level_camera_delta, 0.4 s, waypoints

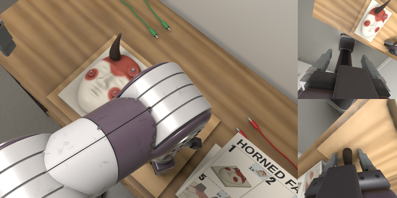R 65 817 127, -1 100 -1, -35 1 94, 65. L -280 492 300, 0 100 0, 91 0 -42, 94. Base. Camera 857, 6 94 35, 100 -6 0

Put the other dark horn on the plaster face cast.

R499511499500500499500 L500500500 B500500500
